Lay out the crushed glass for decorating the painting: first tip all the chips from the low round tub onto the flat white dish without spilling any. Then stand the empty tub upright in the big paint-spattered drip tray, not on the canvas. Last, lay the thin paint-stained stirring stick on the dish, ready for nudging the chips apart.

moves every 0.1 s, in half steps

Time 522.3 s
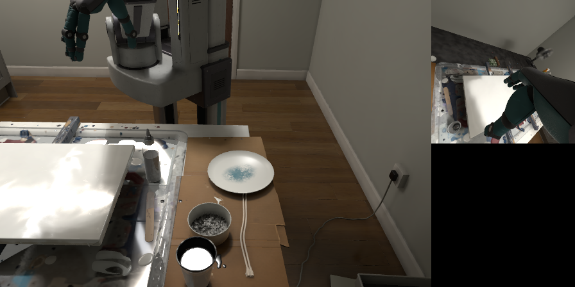C536 R446551395499600500428499430093t515490622i521603619m504605623r487605619l472601598e457514437

R497500500
Rt500498500i500502499
Rt500491498i500510495m500506497r500503499
Rt498483493i500518489m500515491r500509495l499506496
Rt500479488i500521484m500522485r500520487l499511492
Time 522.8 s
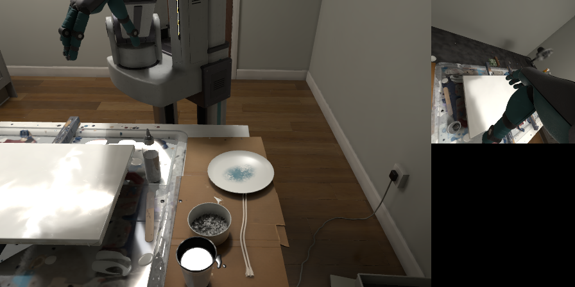C536 R446551395499600500428499430093t514477618i521618612m504616617r487612616l471605596e457514437

Rt501482485i500515487m500520484r500520485l498517485
Rt499490491i500508492r500514488l498515485
Rt500496495i500504495r500505494
Rt500499498r500505495l499504494
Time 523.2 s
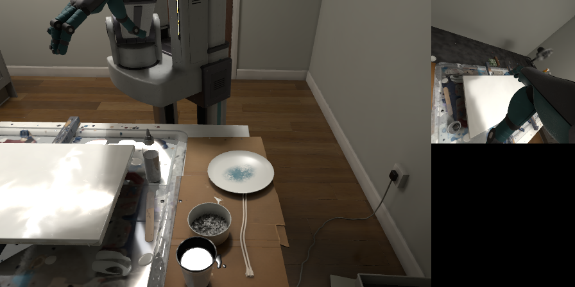C536 R446551395499600500428499430093t514463606i521630600m504632604r487629602l469622580e457514437

Ri500499500m500499500r500501499
R501506496499500499500t500503501i500494505m500495504r500495505l502496505
R510516490494502497500t500507504i500491508m500492507r500490508l503492509
R524532482489504494500t501508507i500490509m500490509r500489509l503490511
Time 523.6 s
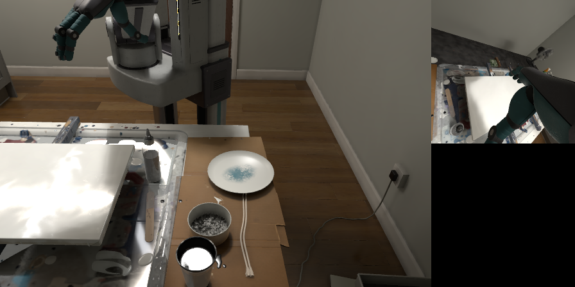C536 R448554393500600497428498431093t515468608i521623606m504626609r487624607l471617586e458516437

R538552473485506490500t500510509i500489509m500489509r500494505l501497504
R547566468480506489500t500511507i500496503m500495504r500496503l500497503
R550568465479506487500t500505503i500496503m500495504r500496503l500497502
R551570464479506487500m500497502
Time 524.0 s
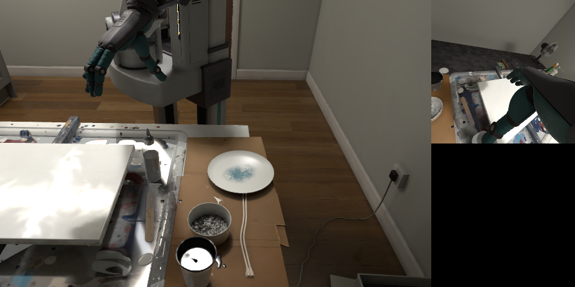C536 R459568385508598483424495435093t515478617i521615612m504617616r487617612l471611591e464529437

R554572464477506489500t500500499
R555572462476506487500t500502500
R555572462477506486500t500501501i500498501m500498501
R553574462477508486500t500506503i500496502m500497501
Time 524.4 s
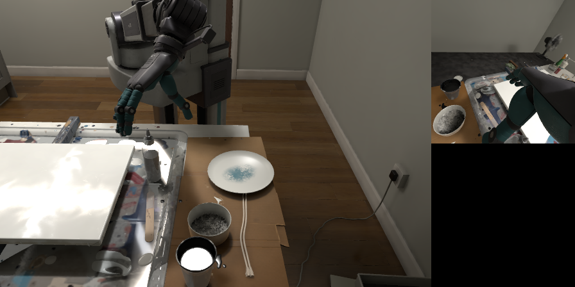C536 R472585376515593466421491440093t515479617i521613614m504614617r487616613l472611591e473546435

R555574462476508487500t500501500i500500499m500501500
R554572461476506487500i500502499m500501499
R553572462479506487500
R551570464479506487500i500501500
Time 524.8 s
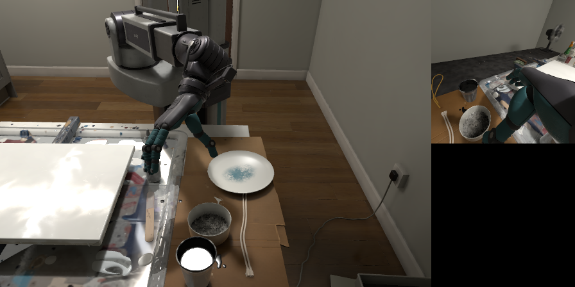C536 R485601367521584450417489446093t515481617i521614613m504615617r487616613l472611591e482564432

R551568464477506489500
R541556471482506490500
R527538482490504493500
R513518490493502496500
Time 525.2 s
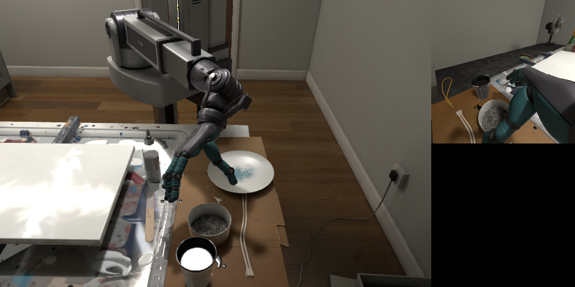C536 R493611361524577440414488450093t515480617i521614613m504615617r487616613l472611591e490578430

hold
hold
R497498500
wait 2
R496498499
hold
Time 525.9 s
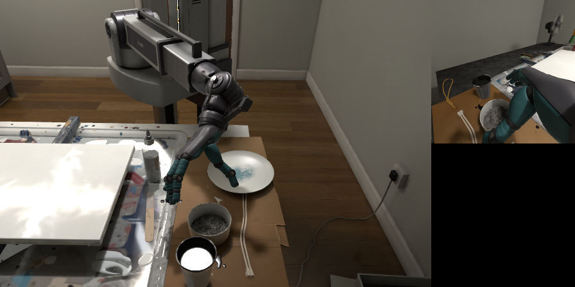C536 R494612361524576439414488450093t515480617i521614613m504615617r487616613l472611591e491579429

hold
Ri500499501m500501500r500499500l500499502
R499506499t500501501i500498501r500498501
R500516494t500506502i500496501m500499500
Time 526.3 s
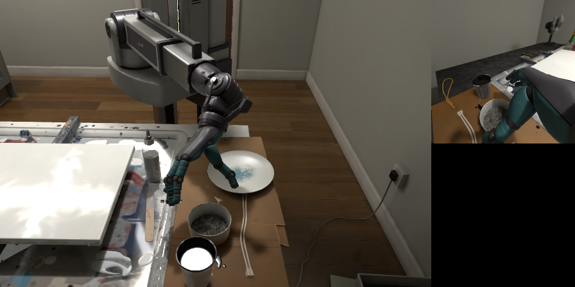C536 R494613361524576439414488450093t515481617i521612614m504616617r487614614l472610593e491579429

R503528489t500501500i500499500m500498501
R504538484i500499501l500499501
R506544486t500501501i500498502m500496503r500497502l500497502
R503542492t500502501i500500499m500501500
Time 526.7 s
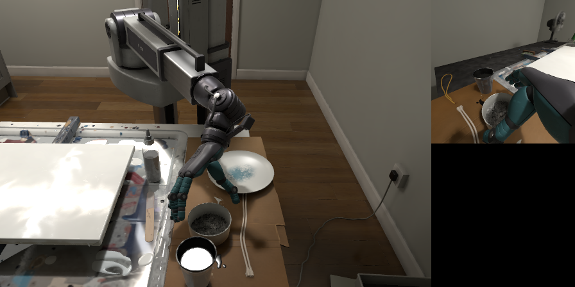C536 R495622358524576439414488450093t515483618i521610615m504612619r488612615l472607594e492586426

R499538496t500508503i500498501m500499501
R497532497t500501501i500499501m500498501
R497524500t500501500i500499501m500498501
R499514501t500497499
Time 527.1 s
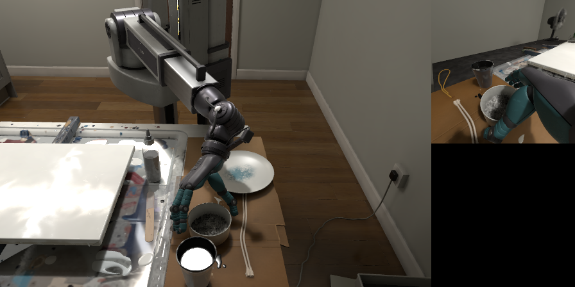C536 R495628357524576439414488450093t515486619i521609616m504611619r488611616l472606595e493592426

hold
hold
Rt500500501i500499501m500499501r500499501l500498501
Rt500504503i500496503m500496503r500496503l500495503
Rt500505503i500495503m500495503r500495503l500496503
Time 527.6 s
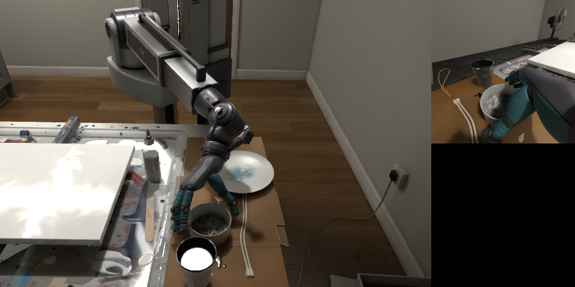C536 R495629357524576439414488450093t515485620i521608617m504610621r488610618l472604596e493593426

Rt500506502i500494503m500494502r500493502l500496503
Ri500494502m500494501r500493501
Rt500503500
Rt500502500m500495500r500496500l500499501
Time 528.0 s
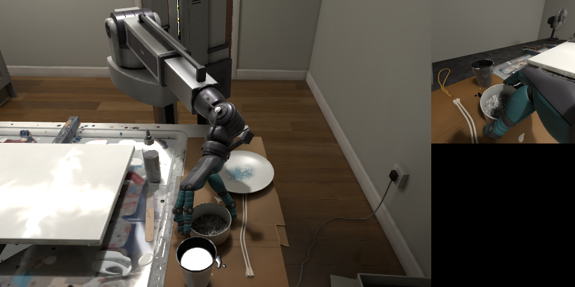C536 R495629357524576439414488450093t515492622i521600620m504602623r488601620l472600599e493593426

Rt500502500m500495500r500496500
Rt500503500m500495500r500496500
Rt500504500m500494500r500496500l500498501
Rt500504500m500495500r500496500l500497502
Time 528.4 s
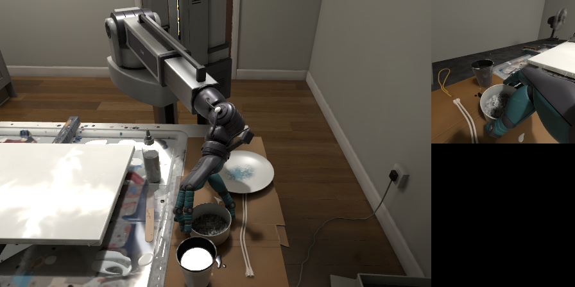C536 R495629357524576439414488450088t515495622i521600620m504596623r488596620l472599600e493593426

R497500500t500504500i500505499m500495500r500497500
Ri500503499m500499500r500501500l501497502
Rt500508501i500499500m500498500r500501500
Rt500512501i500495501m500496500
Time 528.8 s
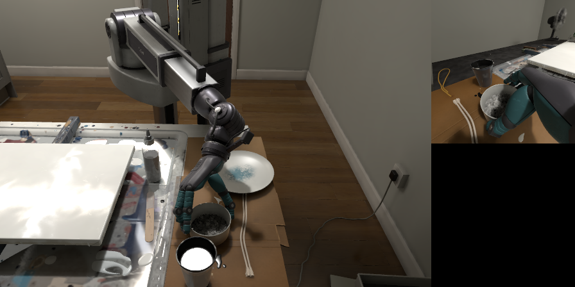C536 R495629357524576439414488450087t515497622i521602619m504596623r488595620l472595602e493593426

hold
Ri500497501m500492500l500499501
hold
Rr500499500
Rt500510501
hold
R499498499
R499490499
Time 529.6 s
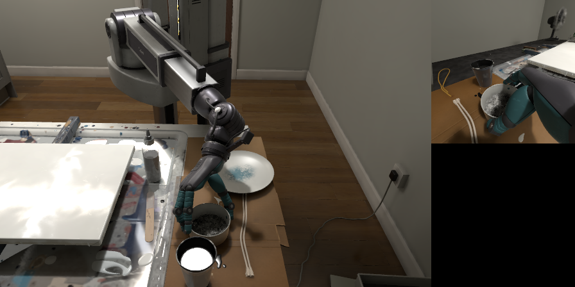C536 R495629357524576439414488450084t515499623i521599620m504596622r488594620l472594602e493593426

R499482501
R499470507500498500500
R501462516500496500500
R504466535500490500500
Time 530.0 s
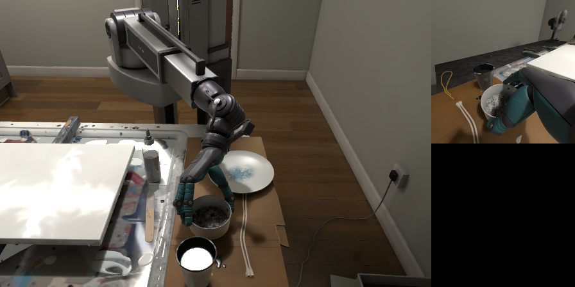C536 R496623359525576440415488449084t515499623i521599620m504596622r488594620l472594602e492588427

R508474557500482500500
R512480569500478500500t499510500m501492501
R514484574501478499500
R514486574504478501500
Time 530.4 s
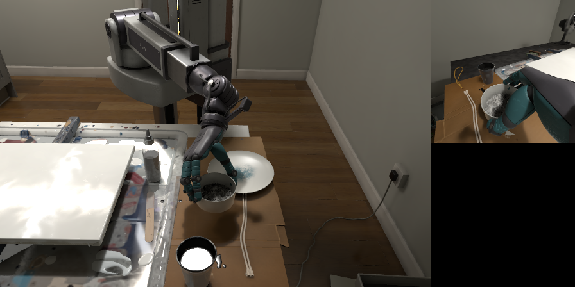C536 R499618373534576445423488437084t515499622i521599620m504596623r488594620l472594602e488584442

R511484568508478503500
R511484559515480507500
R512484550523484511500
R511486543527486513500
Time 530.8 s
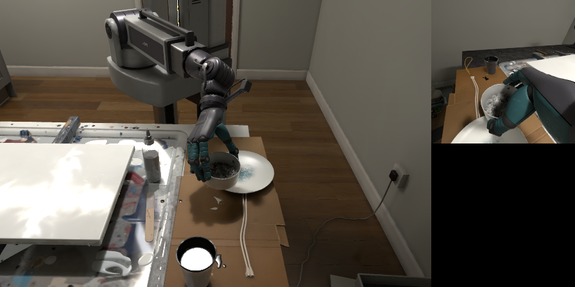C536 R502616386537582456433490426084t515499622i521599620m504596623r488594620l472594602e486578452

R510486538530486516500
R508488534531488517500
R508490531530488519500
R508492528528490517500
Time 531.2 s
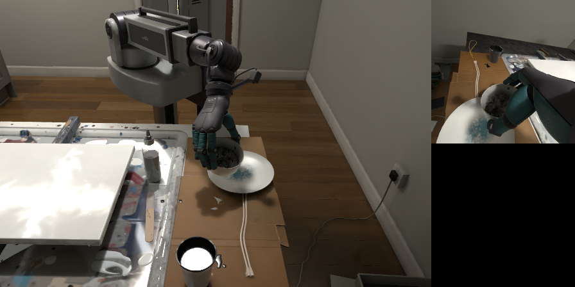C536 R504614396527594481442501419084t514499622i521599620m504596623r488594620l472594602e489569451

R510494527528490517500
R508496526528490520500
R507498527528490520500
R510502527528490520500
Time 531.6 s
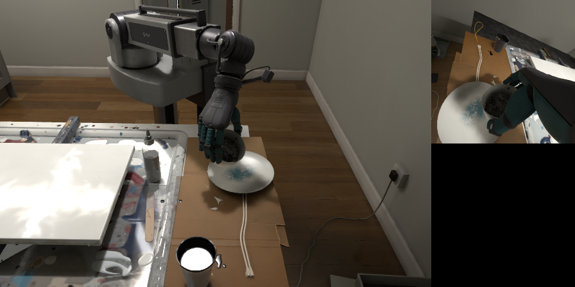C536 R506613403514599503447510416084t514499622i521599620m504596623r488594620l472594602e496564447

R510506527528490523500
R507508524527492521500
R507510521524492519500
R504508516517494514500t501510501
